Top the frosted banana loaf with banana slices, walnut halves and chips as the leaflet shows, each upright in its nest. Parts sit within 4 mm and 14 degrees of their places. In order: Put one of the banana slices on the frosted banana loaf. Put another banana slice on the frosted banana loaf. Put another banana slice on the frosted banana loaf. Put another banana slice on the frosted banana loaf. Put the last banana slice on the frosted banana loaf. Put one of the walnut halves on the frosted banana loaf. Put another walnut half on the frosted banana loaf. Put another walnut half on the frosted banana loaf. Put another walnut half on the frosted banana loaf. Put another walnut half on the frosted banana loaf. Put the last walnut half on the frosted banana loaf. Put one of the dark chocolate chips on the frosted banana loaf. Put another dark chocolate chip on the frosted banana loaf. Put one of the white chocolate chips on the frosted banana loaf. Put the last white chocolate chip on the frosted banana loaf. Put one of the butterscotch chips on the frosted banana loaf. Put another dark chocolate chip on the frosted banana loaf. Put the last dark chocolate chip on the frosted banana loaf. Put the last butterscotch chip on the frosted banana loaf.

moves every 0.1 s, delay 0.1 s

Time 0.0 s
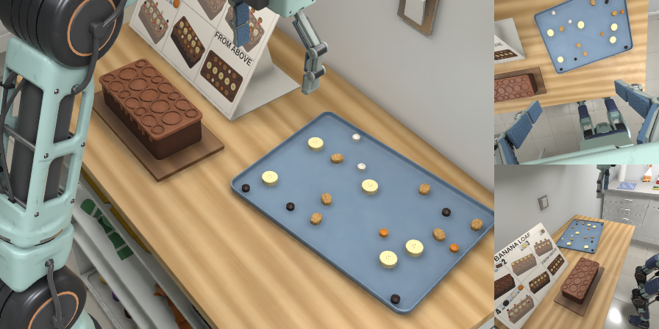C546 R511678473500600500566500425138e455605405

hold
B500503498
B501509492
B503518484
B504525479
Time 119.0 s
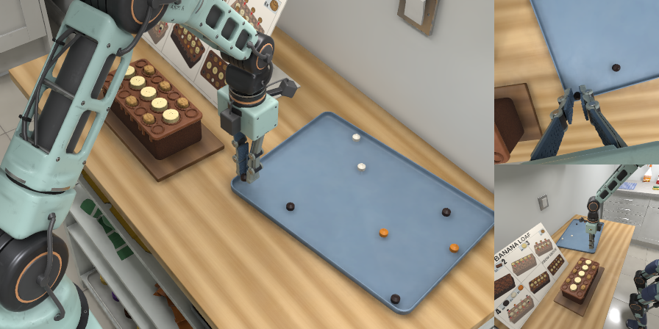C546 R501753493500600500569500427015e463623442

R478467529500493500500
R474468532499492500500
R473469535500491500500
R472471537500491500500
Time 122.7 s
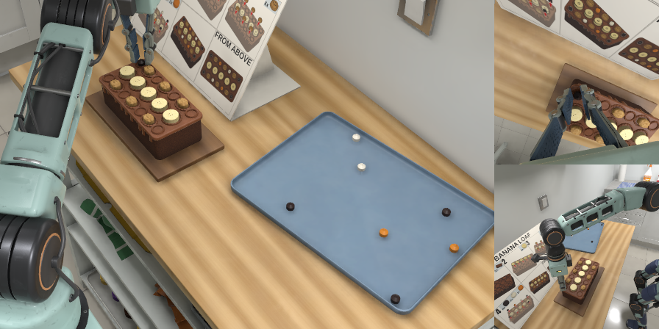C546 R446743565500600500597500475019e439660478

hold
hold
R500496500
R500490500
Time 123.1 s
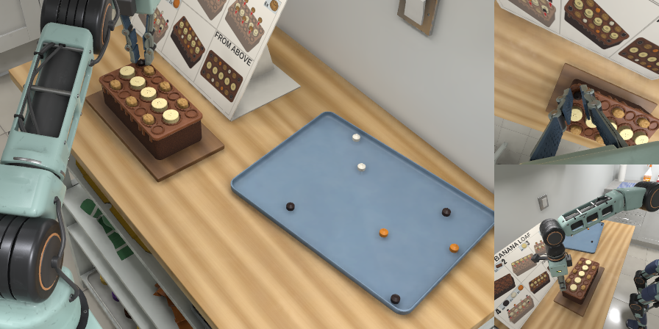C546 R446743565500600500597500475019e439660478

R502480498
R506476493500500500507
R518480480
R529489468
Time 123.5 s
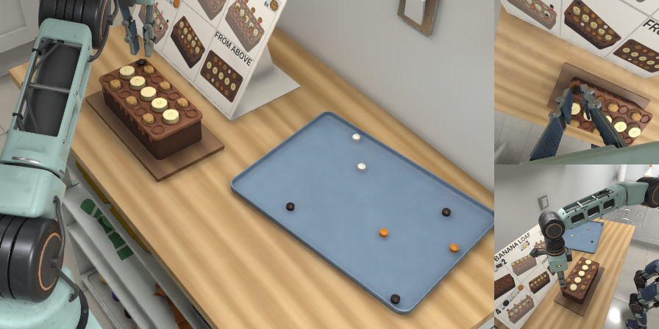C546 R447736564500600500597500475021e439655477

R535494461500501500500
R537496458
R538496457499501500500
R538497457
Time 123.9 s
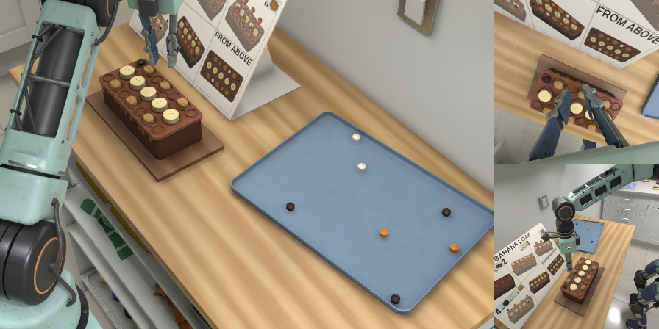C546 R461733548500600501597500474026e447637464

R538498457499501500500
R537498458
R538499458499501500500
R538501458
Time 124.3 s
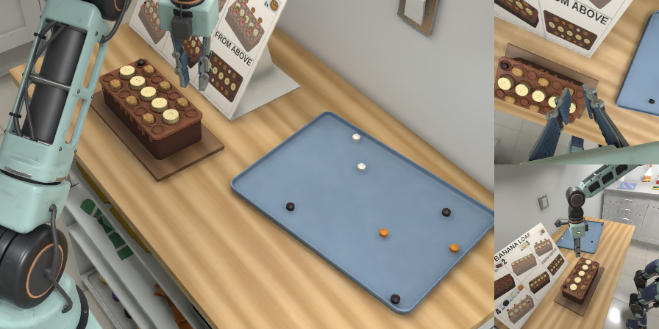C546 R478732529500600501596500473026e453626452

R537506459499501500500
R537511459
R537516459499501500500
R536519459
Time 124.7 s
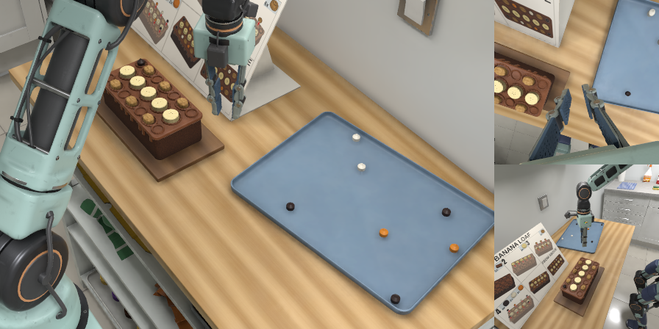C546 R494734511500600500596500472026e459620442

R535519461500501500500
R535519461
R534519462500501500500
R530519466
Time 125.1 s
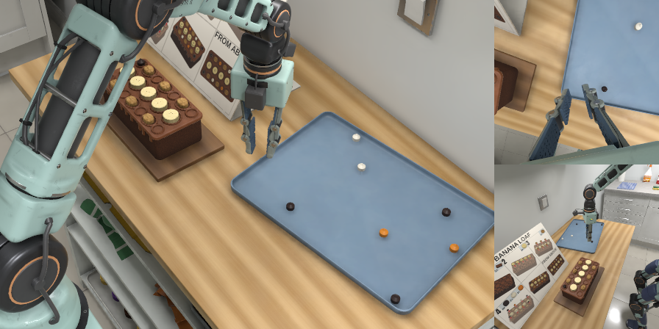C546 R509742493500600500595500470026e467620435

R525519472499501499500
R518517480
R510514489
R505511494
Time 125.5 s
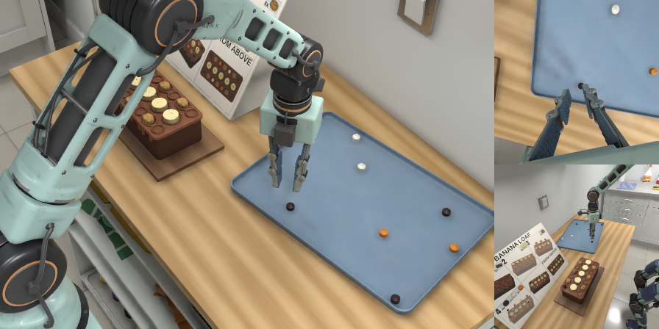C546 R520750481500600500595500469026e474623432

R501505498500500500500
R500501500
hold
hold
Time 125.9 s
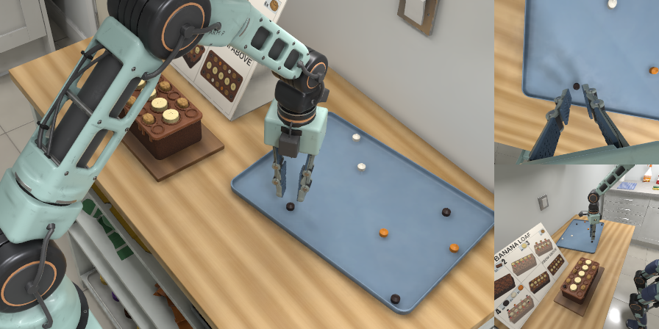C546 R521753479500600500595500469026e475624432

R500504500
R500509500
R500513500
R500514500
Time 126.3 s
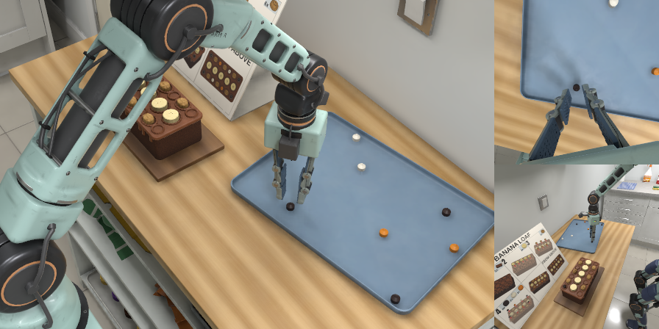C546 R521756479500600500595500469026e476625433

R500512500
R500511500
R500508500
R500505500
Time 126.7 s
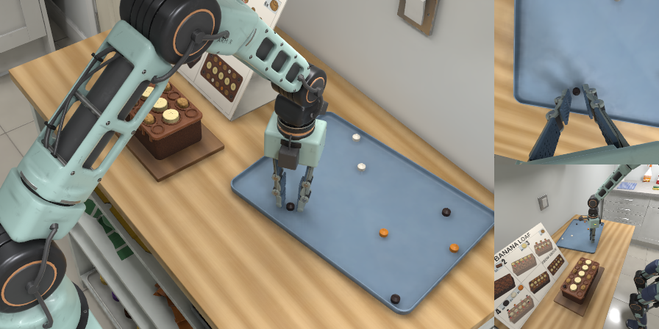C546 R521761479500600500595500469026e478628435

hold
R500502500
R500501500500500500486
hold
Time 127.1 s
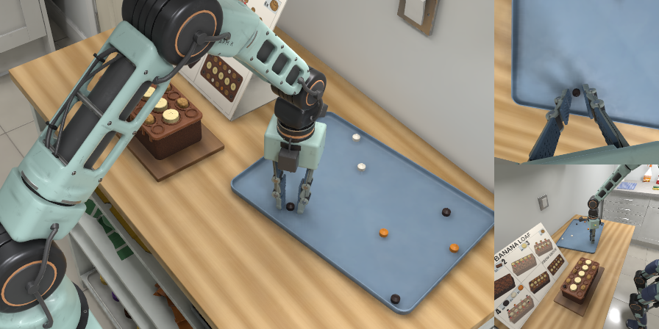C546 R521762479500600500595500469026e478629435

hold
hold
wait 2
R499496501
R499491501
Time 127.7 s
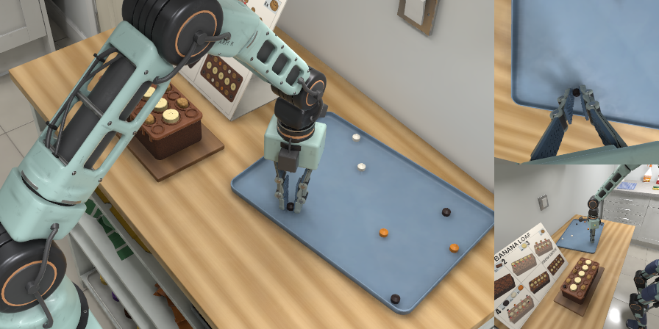C546 R521762479500600500595500469015e478629435

R499483501
R497476502500499500500
R487473510500497500500
R475474519500495500500
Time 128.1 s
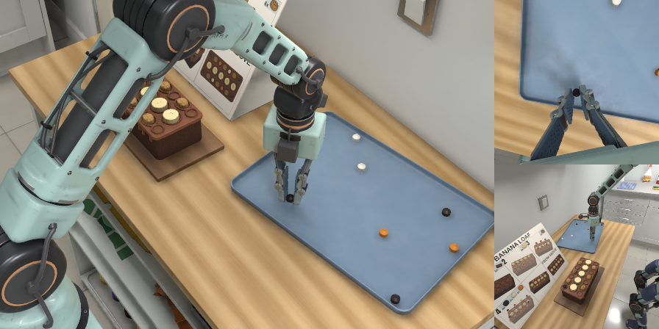C546 R521755480500600500595500470015e476625433

R467477526500494500500
R463480529500493500500
R461480530499492500500
R461480531499492500500
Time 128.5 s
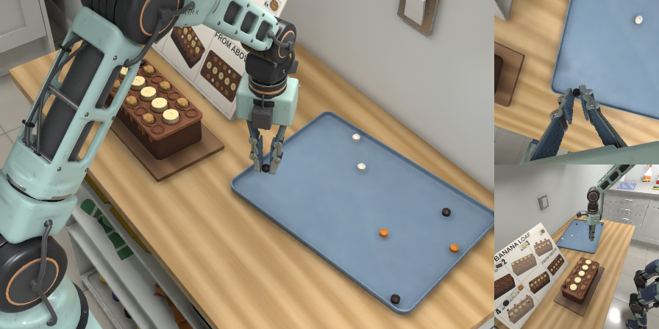C546 R507745490500600500598500478015e467620434

R460480531500492501500
R460481531500492501500
R460482531500491500500
R460485532500491500500
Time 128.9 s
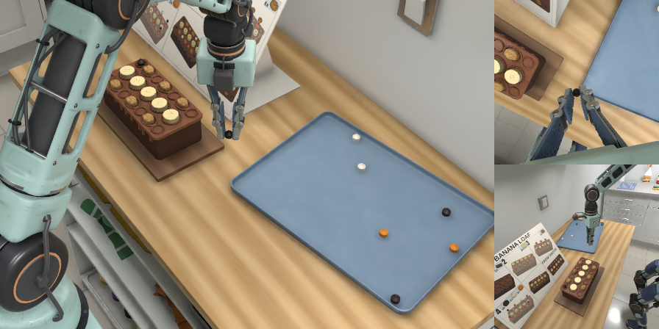C546 R490736504500600500600500490015e459617438

R459491532500491501500
R459497532500491501500
R458500533501491500500
R457501533501491500500
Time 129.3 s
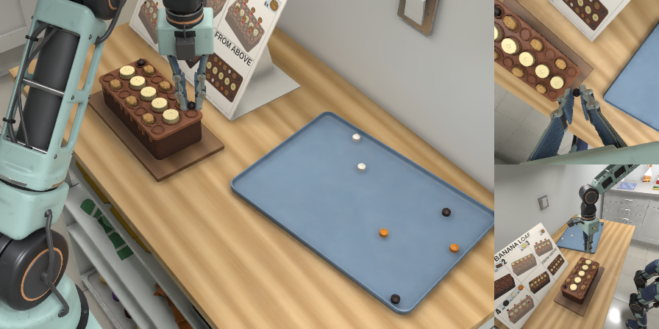C546 R473732518500600499600500504015e453619444

R457502534500492500500
R459503532500492500500
R458503533501492500500
R459503532501492501500
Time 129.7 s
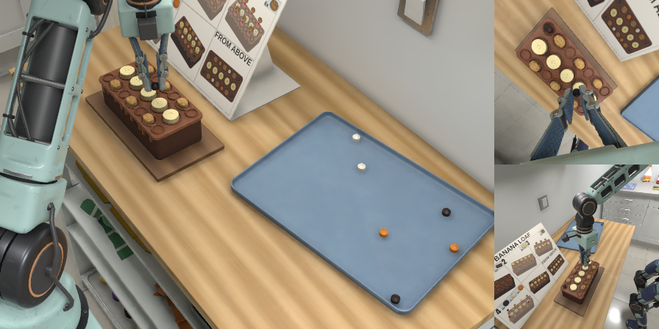C546 R454733533500600499598500517015e447625454

R459504531500493501500
R464505528500494500500
R471505523501495500500
R478506518501496500500
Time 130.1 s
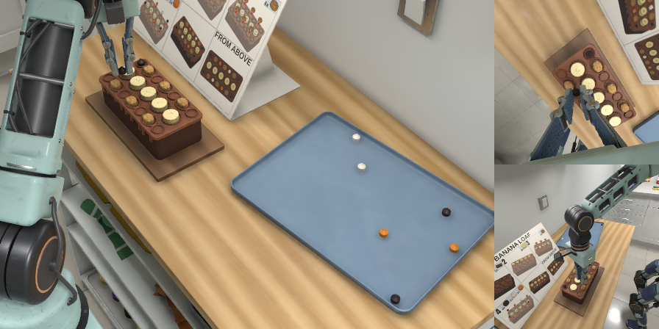C546 R437734546500600499596500528015e440634464

R486507511
R492507506501499500500
hold
R500501501
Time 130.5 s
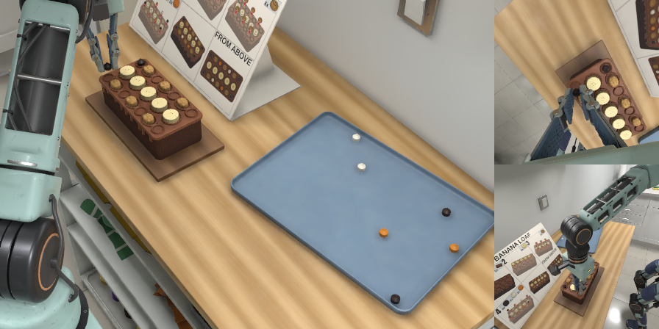C546 R430737552500600499595500531015e437640469

hold
hold
R500503500
R500506499
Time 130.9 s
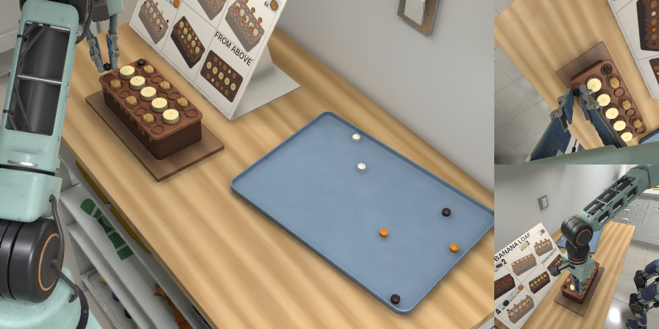C546 R430737552500600500595500532015e437640469

R500509499
R501509500
R500509500
R500507500
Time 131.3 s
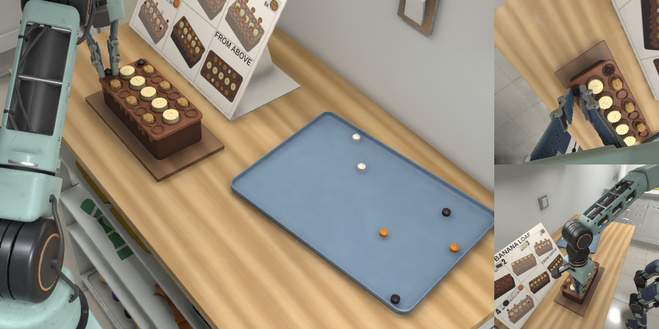C546 R430741552500600500595500532015e437641469

R500505500
R500503500
R500502500
R500501500500500500504
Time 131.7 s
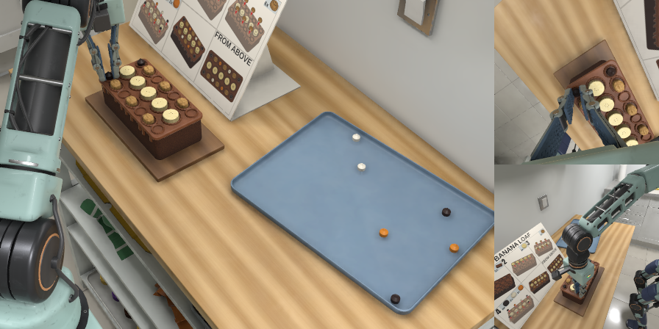C546 R430743552500600500595500531015e437642470

hold
hold
hold
hold
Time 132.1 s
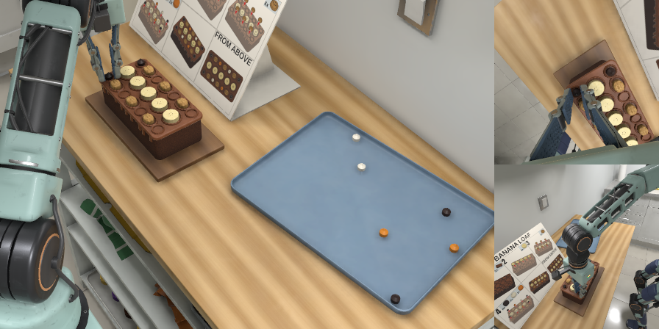C546 R430743552500600500595500531019e437642470

hold
R500497500
R500491499
R502483499
R507478499500501500507
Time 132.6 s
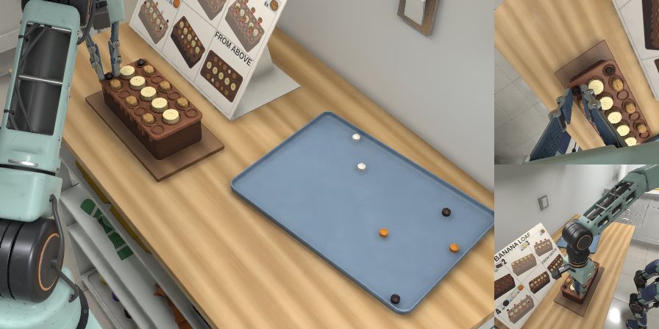C546 R430741551500600500595500532019e437641469

R521480497501505500500
R536488492501508501500
R547494490501509501500
R552496490501511500500
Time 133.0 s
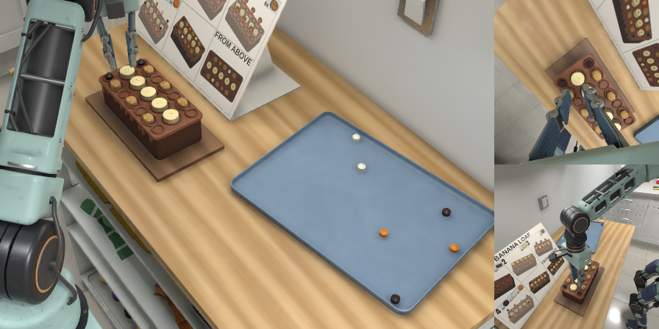C546 R441734549500600501597500524026e441636465

R552497490501512500500
R552497489501513500500
R553498489502513500500
R553498490502513500500
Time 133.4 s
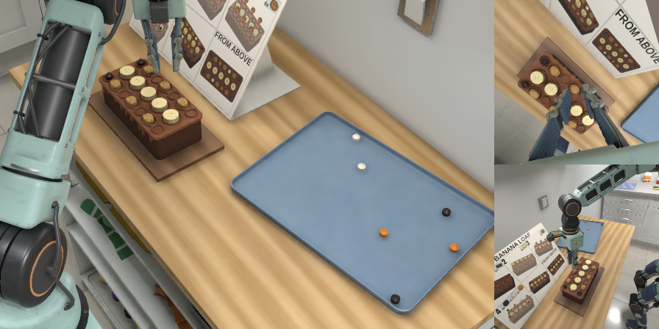C546 R464732544500600503600500505026e450633461

R552500489501513500500
R553503489501514500500
R551507490502514500500
R551509490502514499500
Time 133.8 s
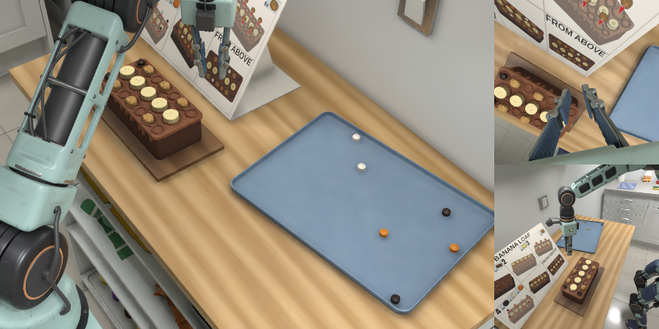C546 R487733540500600506599500485026e459634457

R551510490502514499500
R550511490502514499500
R552512489502514499500
R551512490502514499500
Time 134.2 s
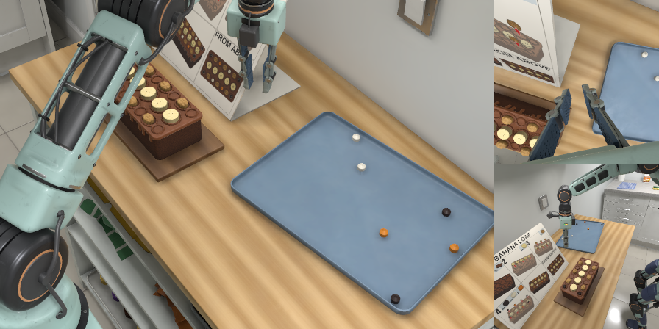C546 R509737535503600508593500464026e467638456

R551512490502514499500
R552513489501513498500
R551513490501512498500
R550514490502512499500
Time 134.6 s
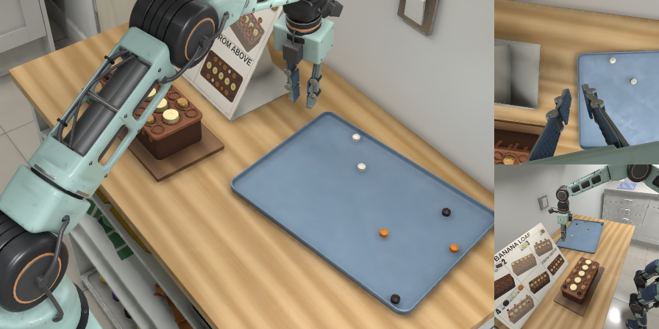C546 R532743530506599509584500446026e476646456

R548513491502512499500
R543512492501510498500
R534513493501507498500
R524514496501505499500
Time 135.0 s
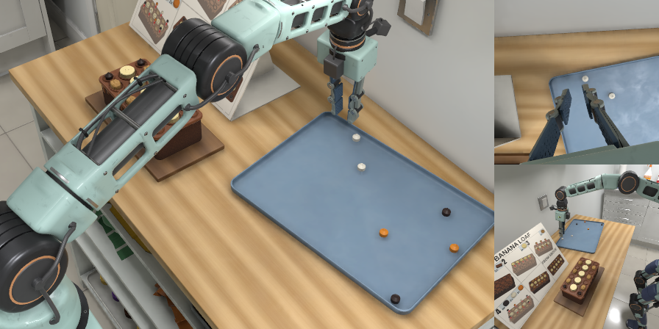C546 R551749526508599509574500433026e485661456

R514512497501504499500
R506510500
R502505500500501499500
hold
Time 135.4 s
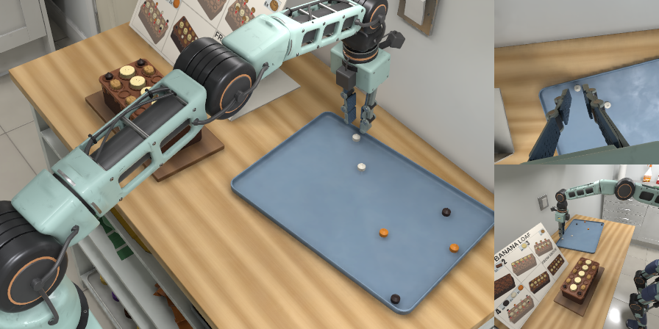C546 R557753525510599510571500430026e489669456

hold
hold
R499504501
R500509500
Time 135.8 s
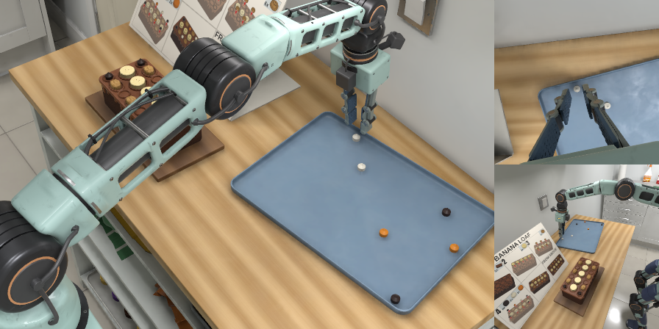C546 R557754525510599510571500429026e489669456

R500512500
R500513500
R500513500
R500512500
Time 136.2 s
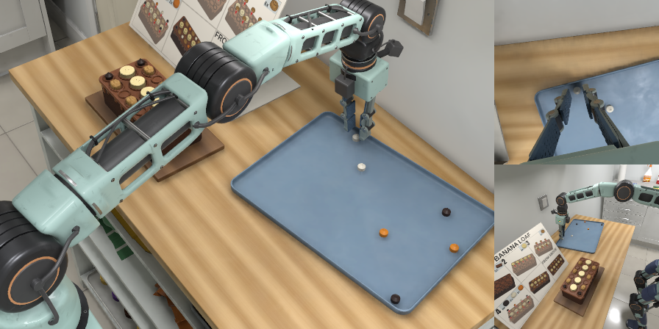C546 R557759525510599510571500429026e489671456

R500508500
R500504500
R500502500
R500502501500500500486
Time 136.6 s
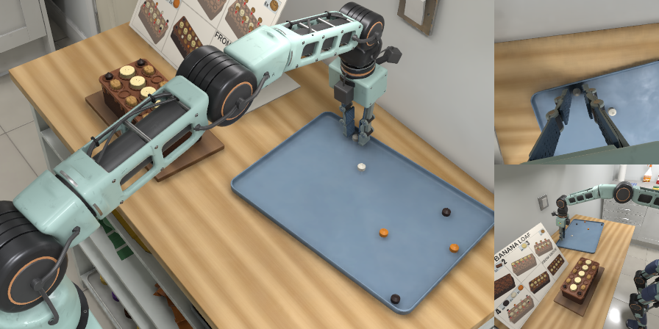C546 R557762524510599510571500429026e489673457

hold
hold
hold
hold
hold
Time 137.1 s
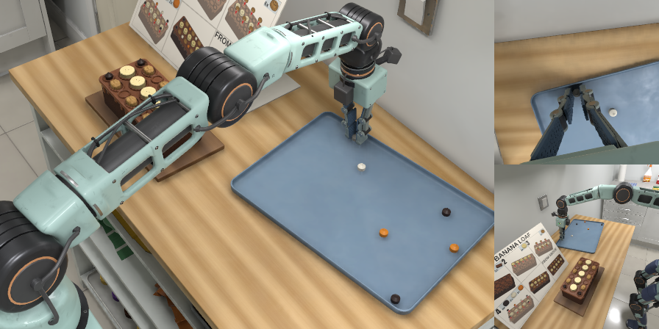C546 R557762525510599510571500429015e489674457

R500496499
R500491499
R499482500500499500500
R496475501500498500500
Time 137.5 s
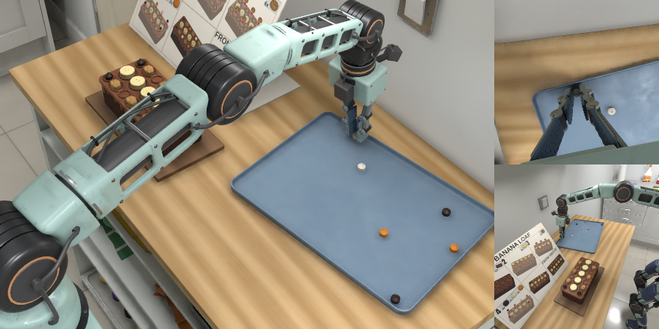C546 R556760524510599510571500430015e489672456

R482475502500493500500
R467477503500488500500
R456480504499484500500
R451482505499482501500
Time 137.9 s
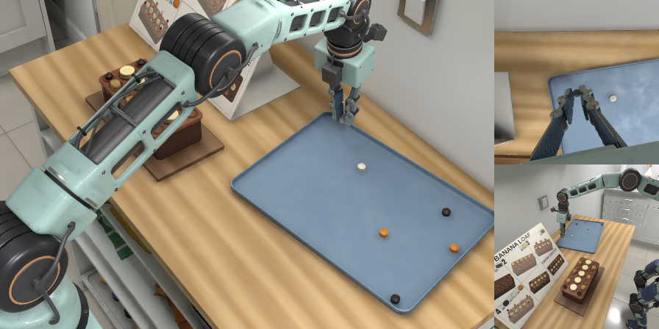C546 R547749526509599512579500439015e485658455

R450484505499482501500
R452485505500482501500
R454486505500481501500
R456487504499481501500
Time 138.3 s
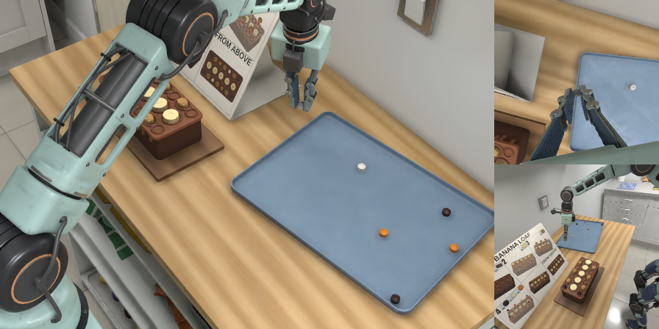C546 R525742528506599513593499464015e476641452

R456487504499481501500
R458488504499482501500
R458488505500482501500
R457489505500482500500
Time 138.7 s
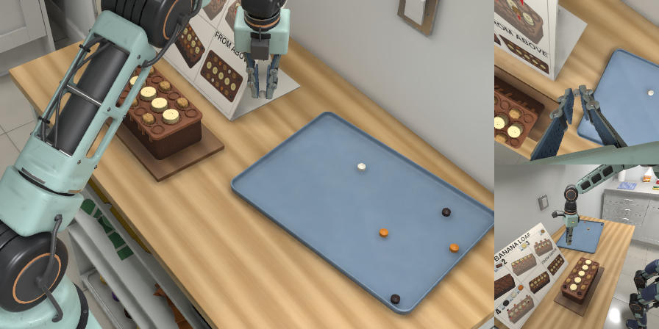C546 R507737530501599514600500491015e470633449

R456489505500481500500
R457491505499481500500
R457495505499481501500
R456498505500482501500
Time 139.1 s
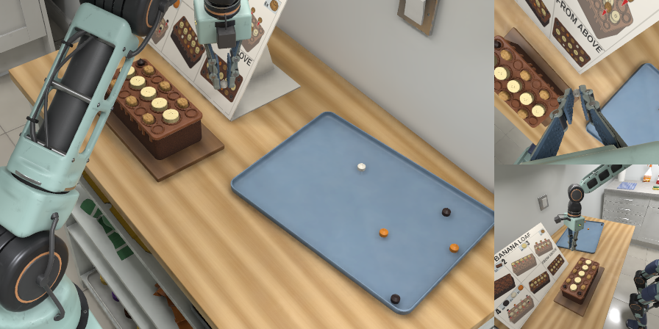C546 R487732533498599513598499520015e464627447

R454500504500482501500
R452502505500481500500
R452503506500482500500
R451503506500482501500
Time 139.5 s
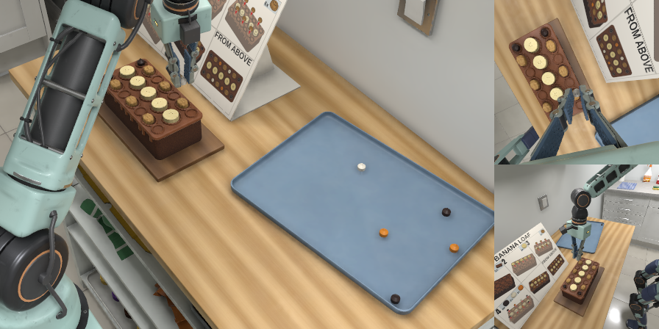C546 R467733535494599512588500547015e459625448

R452503505500483501500
R454504505500484500500
R461505504500487500500
R471506503500491500500
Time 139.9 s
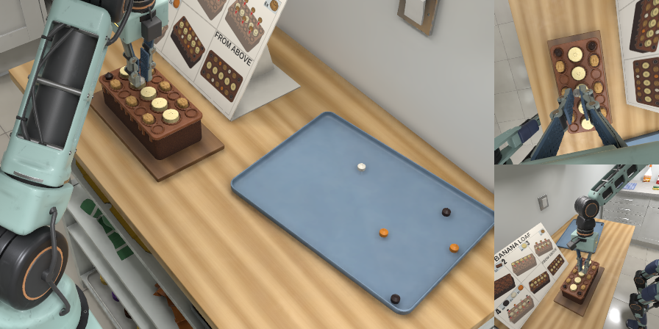C546 R447734538491599510574500567015e454625451

R483507502500494501500
R490507501500496501500
R496504501
hold
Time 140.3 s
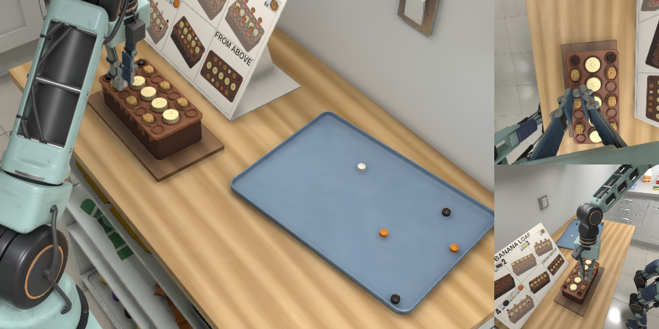C546 R440737538489599509568500573015e452627454

hold
hold
hold
R500503500
R500506500
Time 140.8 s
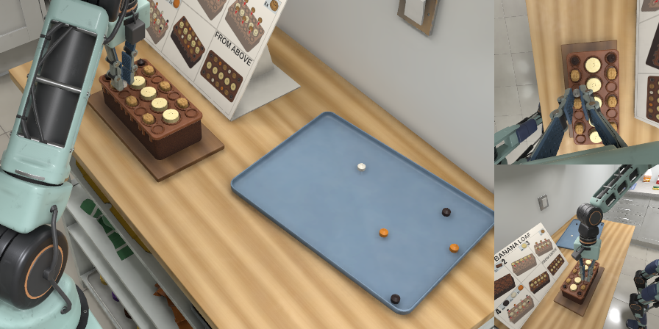C546 R440737538489599509568500573015e452627454

R500509500
R499509500
R499508500
R500507500
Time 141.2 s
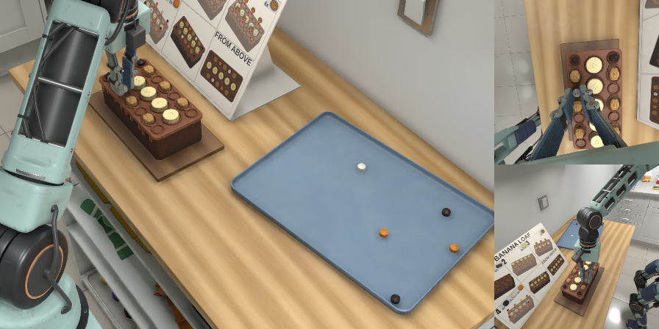C546 R439741538489599509568500573015e453629455

R500505500
R500503500
hold
R500500500500500499510
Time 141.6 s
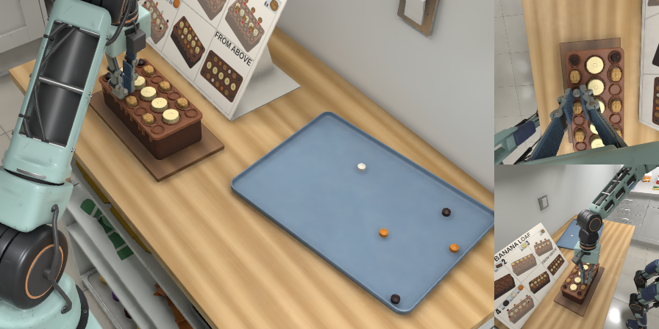C546 R439743538489599509568500573015e453629456

R500501500500500499504
R500501501500500500500
hold
hold
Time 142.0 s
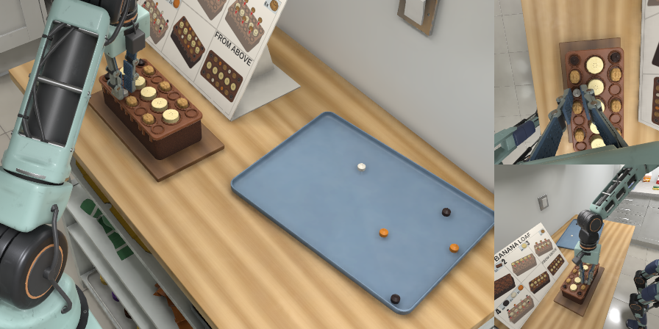C546 R439743539490599509568500573019e452629456

hold
R500500500
hold
R500498500
R500494500
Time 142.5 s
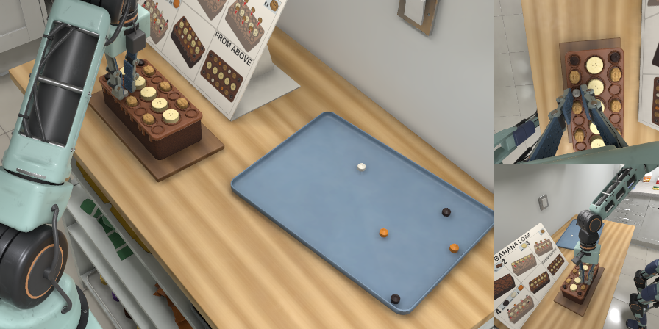C546 R439743539490599509568500573019e452629456

R502486499
R504478498500501500500
R515478495500503500507
R531485492499506499500
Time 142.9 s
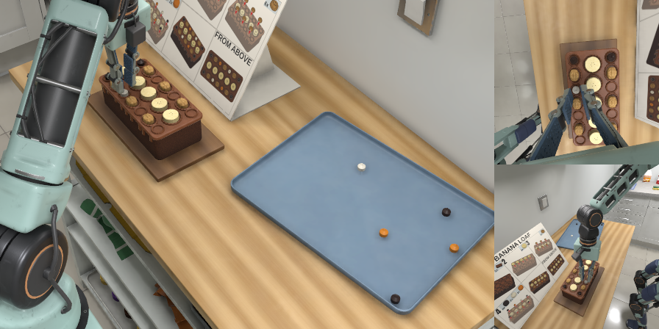C546 R440737538490599510569500573019e452627454

R545492488499508499500
R551496486499510499500
R554497484498511499500
R554498485498511499500
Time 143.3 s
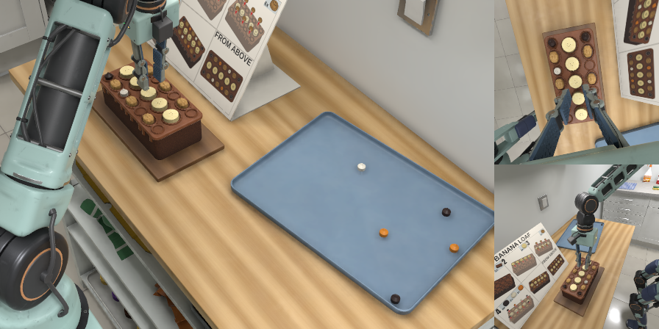C546 R457733533493599510577500564026e457624448

R553498485498511499500
R553499485498512499500
R553500485499512499500
R553502485498512499500
